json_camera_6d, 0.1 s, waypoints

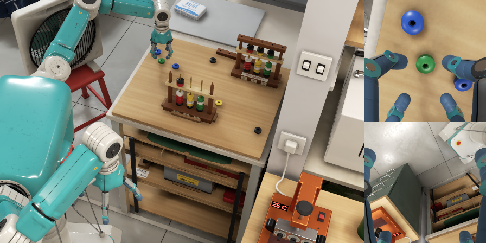R -180 183 1354, -2 65 76, 6 -76 65, 126, tips 0 -73 123, 72 0 123, 0 72 123, -72 0 123. L -86 -288 2259, -3 65 76, 69 -54 49, 54, tips 0 33 123, 34 0 123, 0 -34 123, -35 0 123. Base. Camera 2349, 3 -65 -76
{"right": {"position": [-0.180, 0.183, 1.354], "rotation": [-0.998, -0.061, 0.020, 0.059, -0.757, 0.651], "gripper": 0.126, "thumb": [0.000, -0.073, 0.123], "index": [0.072, 0.000, 0.123], "middle": [0.000, 0.072, 0.123], "ring": [-0.072, 0.000, 0.123]}, "left": {"position": [-0.086, -0.288, 2.259], "rotation": [-0.727, -0.538, 0.426, 0.685, -0.539, 0.490], "gripper": 0.054, "thumb": [0.000, 0.033, 0.123], "index": [0.034, 0.000, 0.123], "middle": [0.000, -0.034, 0.123], "ring": [-0.035, 0.000, 0.123]}, "base": [0.000, 0.000, 0.000]}

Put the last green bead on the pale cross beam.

{"right": {"position": [-0.180, 0.183, 1.354], "rotation": [-0.998, -0.062, 0.019, 0.059, -0.758, 0.650], "gripper": 0.126, "thumb": [0.000, -0.073, 0.123], "index": [0.072, 0.000, 0.123], "middle": [0.000, 0.072, 0.123], "ring": [-0.072, 0.000, 0.123]}, "left": {"position": [-0.086, -0.267, 2.283], "rotation": [-0.716, -0.549, 0.431, 0.697, -0.530, 0.482], "gripper": 0.043, "thumb": [0.000, 0.027, 0.123], "index": [0.028, 0.000, 0.123], "middle": [0.000, -0.028, 0.123], "ring": [-0.028, 0.000, 0.123]}, "base": [0.000, 0.000, 0.000]}
